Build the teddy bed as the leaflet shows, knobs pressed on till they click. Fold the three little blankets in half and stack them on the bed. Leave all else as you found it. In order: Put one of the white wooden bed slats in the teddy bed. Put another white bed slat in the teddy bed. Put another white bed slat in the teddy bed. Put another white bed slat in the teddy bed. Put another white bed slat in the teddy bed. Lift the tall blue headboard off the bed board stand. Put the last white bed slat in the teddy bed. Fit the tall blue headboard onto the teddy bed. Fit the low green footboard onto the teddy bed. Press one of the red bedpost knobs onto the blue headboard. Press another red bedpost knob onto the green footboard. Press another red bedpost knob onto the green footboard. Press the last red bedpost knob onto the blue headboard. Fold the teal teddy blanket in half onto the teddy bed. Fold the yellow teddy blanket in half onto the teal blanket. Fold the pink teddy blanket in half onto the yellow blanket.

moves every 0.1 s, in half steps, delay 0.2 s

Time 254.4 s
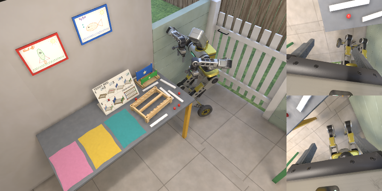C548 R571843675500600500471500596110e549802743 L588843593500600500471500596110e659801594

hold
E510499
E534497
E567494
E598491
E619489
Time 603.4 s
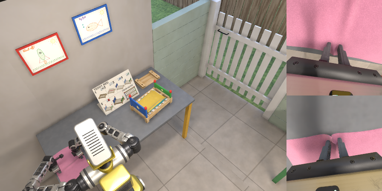C548 R334902436500600500568500427021e399823454 L294902406499600500561501421021e297821338

R499504502500500500497 L499506497500500500497
hold
R500504500500500500497 L499506497498500499497
hold
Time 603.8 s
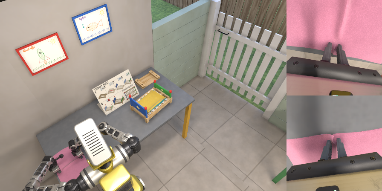C548 R333902436500600500568500427016e399823454 L294902406499600501561501421016e297821338

R501504503500500500497 L499506497498500499497
hold
R502504501500500500497 L499506497500500500497
hold
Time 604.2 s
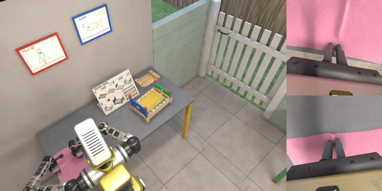C548 R333902436500600500568500427011e399823454 L294902406500600500561500421012e297821338

R502504501500500500497 L501506496498498499497
hold
R502504501
hold
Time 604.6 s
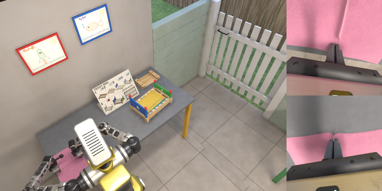C548 R333901436499600500568500427003e399823455 L294902406500600501561501421003e297821338

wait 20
R502504501501500498497 L499506497498500499497
R502502501
R502494501 L501496496
R502484501498500499504 L501486496500500500504
R502470501 L497472498
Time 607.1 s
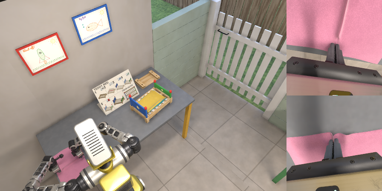C548 R333901436499600500568501427002e399823454 L294902406500600500561500421002e297821338

R502464501 L498464499
R501462503 L498460499
R501460503 L498460499
R502460501 L498460499
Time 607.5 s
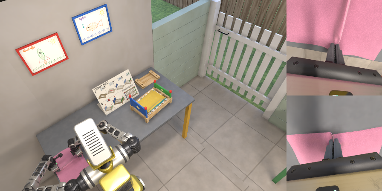C548 R333896435500600499568500427003e400820456 L294896405500600501561500421002e297819337

R502462501501498498500 L498460499
R502462501 L498460499
R502460501e504470505 L497458498
R502458501503498502500 L498456496501500503500
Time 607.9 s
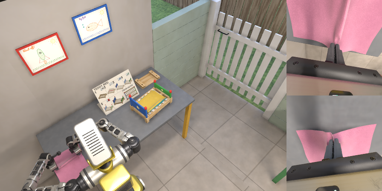C548 R333887436500600500569500427003e400815458 L294888406500600501561500421002e297816335

R501454503505496503500 L498452499502500504500
R502450501505496503500 L498448499503500502500
R500448500505498503500 L497446498505500503500
R502448501506498502500 L497446498504500505500
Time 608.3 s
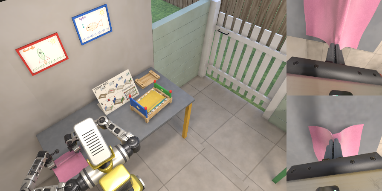C548 R333877436498600501570502429003e401809459 L294878405499600502561502421002e297812333

R502448501506496502500 L498446499504500505500
R502448501505496503500 L498446499504500505500
R502448501505496503500e507462500 L497446498504498505500
R502448501506496502500 L498446499504498505500e503480492
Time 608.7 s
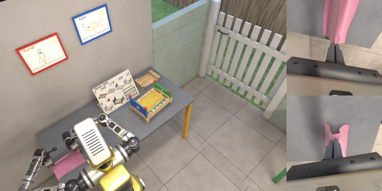C548 R334865436495600505572507431003e402802460 L294866405497600506561507421002e297809330

R502448501506496502500 L498446499504500505500
R501448503505496503500 L498446499504500505500
R501446503505496503500 L499446497504500505500
R503440502506498502500 L500440500505500503500
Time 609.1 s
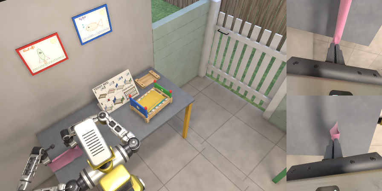C548 R334854436493599509574511433003e404795460 L294854406493599510561512421002e297806328

R505434503508498503500 L502434501505500503500
R506430506507498504500 L503426502506500506500
R506426506507500504500e514456493 L503422502507498507500
R508424505508500505500e514452490 L505422503507498507500
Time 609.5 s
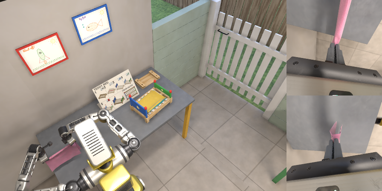C548 R334841436490599513575516436003e405788459 L295841406491599514560516422002e297802328

R507422504509498504500 L505422503507500507500
R507424507509498504500 L505422503506500506500
R507424504508498505500 L503422502506500506500
R506424506508498505500 L502422504507500507500e506464509
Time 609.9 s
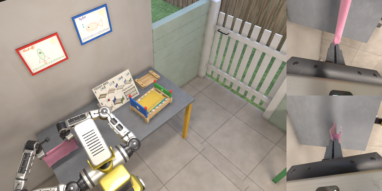C548 R335824437485597518574523437003e408779457 L296824407486597519559524423002e298797329

R507424507507500504500 L503422502507500507500e507464512
R507432504507500504500 L505430503506500506500
R507444504508498503500 L503444502504498505500
R504460505506500502500 L502460501504498505500
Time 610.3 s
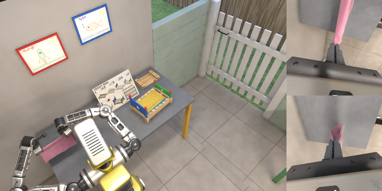C548 R337807438481595523574529440003e411771455 L297807408482595524558530424002e299791332

R501474503 L500472500e506482499
R501488503 L498486499
hold
hold
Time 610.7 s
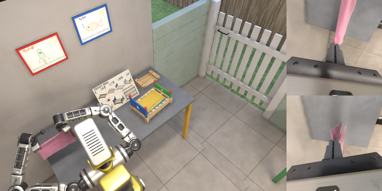C548 R338797439479594526574533441003e412767452 L298798408480594527558534426002e300786334

hold
hold
hold
hold
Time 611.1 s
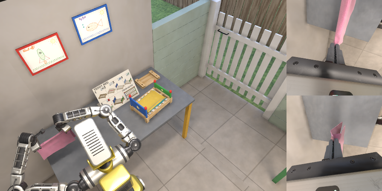C548 R338797439479594526574533441003e412767452 L298797408480594527558534426002e300786334

hold
hold
hold
hold
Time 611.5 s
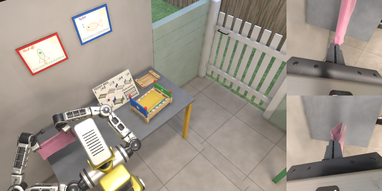C548 R338797439479594526574533441003e412767452 L298797408480594527558534426002e300786334

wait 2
B500500499
B499500495
B499500488
R502500501 B499500481
B498500474
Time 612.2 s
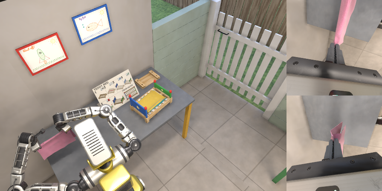C548 R338797439479594527573533441003e413767452 L299798409480594527557534425002e300786335

B497500468
B497500462
L500498500 B496500457
R502502505 B496500451
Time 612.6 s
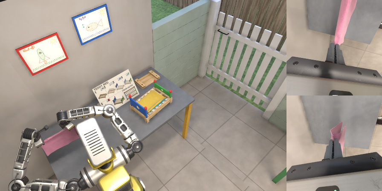C548 R345797445481594528569533435003e420767452 L303798418482594529551534421002e298786344

B495500446
B495501441
B494501436
B494500432
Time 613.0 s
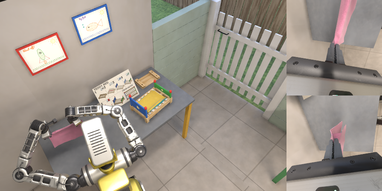C548 R358797454486594531558533426003e434767450 L313797434486594531539534414002e298786361

B494500429
B494500426
L498500500 B494501423
B493501420
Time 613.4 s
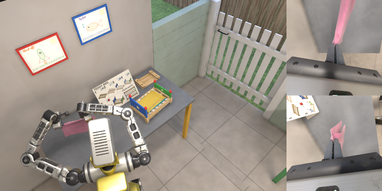C548 R380797463492594533541533415002e453767443 L331797453493594533520534408002e301786385

B493501419
B493500418
B493500418
B493500418
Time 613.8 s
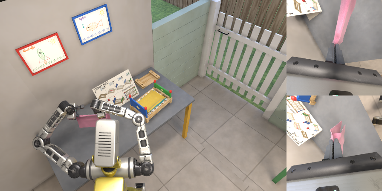C548 R406797468500594534519533408002e472767430 L357797470502594534497534406002e310786412

B493501418
B493501419
B494501421
B494500424
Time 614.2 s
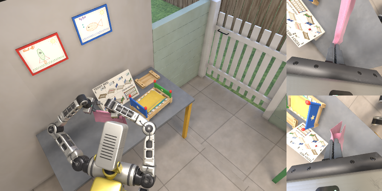C548 R434797466509594533495533406002e488767413 L387797480510594532473534410002e327786436

B494500427
B494500429
B494501433
B494501437
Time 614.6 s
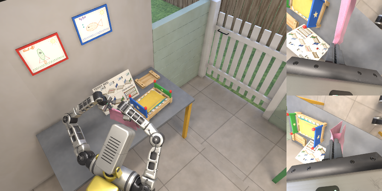C548 R459797458516594529473533410002e499767393 L417798483517594529453534419002e348786454

B495500442
L496498501 B496500446
B496500452
R500502500 B496500457
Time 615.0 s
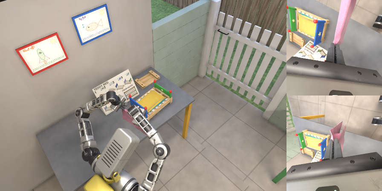C548 R478797446522594526455533417002e504767375 L441797480523594525437534430002e368786465

B497500463
L496500502 B498500469
B498500476
B498500483
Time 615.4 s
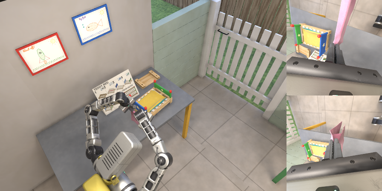C548 R489797437525594522445533424002e506767363 L457797474526594522428534439002e383786470

R499500502 L495498504 B499500489
hold
R502502501 B503500499
B510500500
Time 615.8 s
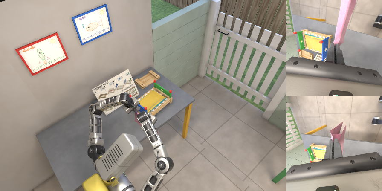C548 R493797432527594521440533427002e505767357 L463797472527594520425534443002e389786471

B518500500
B525500500
B532500500
R503502499 B539500500
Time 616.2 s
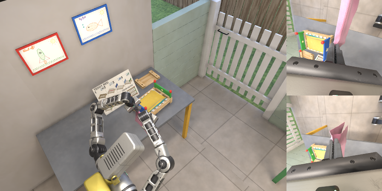C548 R496797435527594521440533427002e509767360 L467797474528594520425534443002e393786474

B545500499
B550500499
B555500500
B559500500
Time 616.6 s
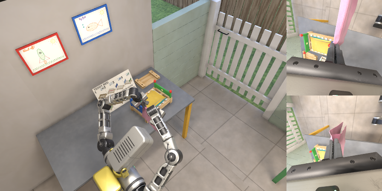C548 R510797445527594521440533427002e522767370 L480797485528594520425534443002e406786484

B563500500
B566500500
B568500500
B569500499
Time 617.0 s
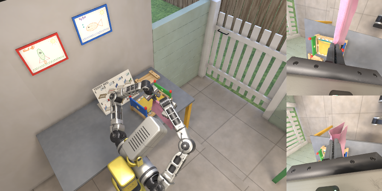C548 R531797461527594521440533427002e543767386 L501797501528594520425534443002e427786500

B569500499
B569500500
B568500500
B566500500
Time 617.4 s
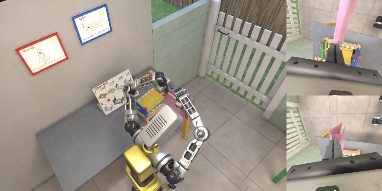C548 R555797480527594521440533427002e567767405 L526797519528594520425534444002e452786519

L497500501 B563500500
B559500500
B555500500
B550500500
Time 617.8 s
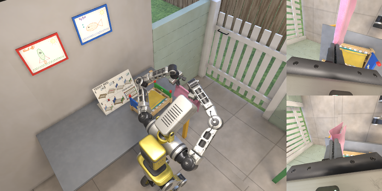C548 R579797498527594521440533427002e591767423 L550797537528594520425534444002e475786537

B545500499
B538500499
B532500500
B525500500
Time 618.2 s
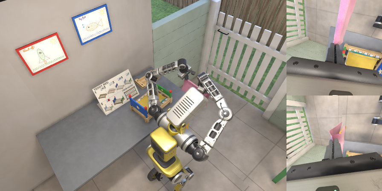C548 R597797511527594521440533427002e609767436 L568797551528594520425534444002e494786551

B518500500
B510500500
B503500501
B500500504
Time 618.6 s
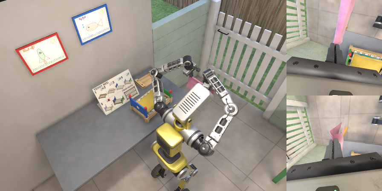C548 R607797519527594521440533427002e618767444 L577798558527594520425534444002e503786558

B501500511
L498500503 B502500518
B503500524
B503500530
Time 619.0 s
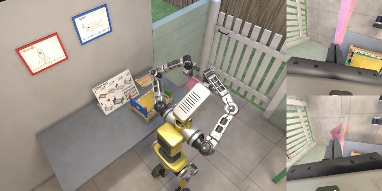C548 R606797520526594521441533426002e619767445 L576797559527594520426534443002e502786558

L496500502 B503500537
B504500543
R500502500 L495500503 B505500548
B505500553
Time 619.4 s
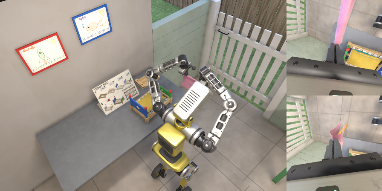C548 R599797527524594523448533421002e619767454 L565797563525594523431534436002e492786555

B505501558
R500500500 L496498501 B505501563
B506500567
B506500571
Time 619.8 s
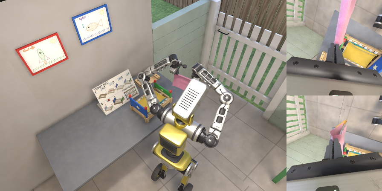C548 R585797538520594527461533414002e616767469 L545797569521594527442534426002e474786548

B506500574
B506501577
B507501579
B507500580
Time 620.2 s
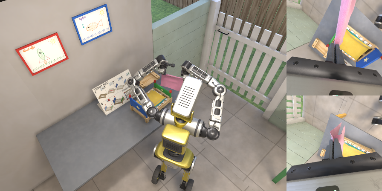C548 R563797549514594531481533408002e609767488 L518797570515594531460534415002e453786534

R503502501500498500500 B507500581
B507501582
L496500499 B507501582
B507500582
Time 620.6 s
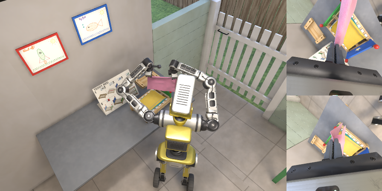C548 R536797555505594533505533406002e596767508 L488797564507594533482534408002e433786513

B507500581
B507500579
B507501576
B507501574
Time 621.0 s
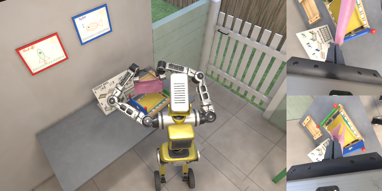C548 R508797554497594534529533410002e578767523 L459797550498594534507534406002e419786488

B506500571
B506500567
B505500563
B505501558
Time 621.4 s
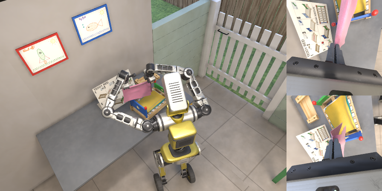C548 R484797547489594532549533419002e559767533 L436798532491594533528534410002e412786462

L498498499 B505501553
B504500548
B504500543
R504500502 B503500537
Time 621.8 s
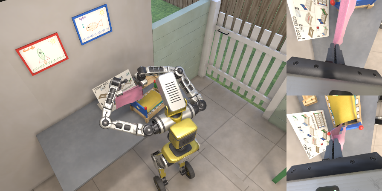C548 R466797537483594529563533430002e542767538 L422797514485594530544534417002e411786441

L500500500 B503500531
L500500500 B502500525
R501502503501502498500 B501500518
R502502504 L499500502 B501500511
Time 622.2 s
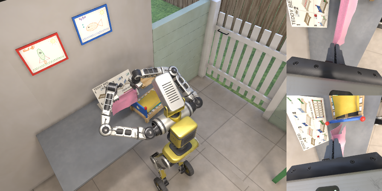C548 R456797530480594527571533438002e531767539 L415797501481594528554534423002e413786427

hold
hold
hold
R500500500
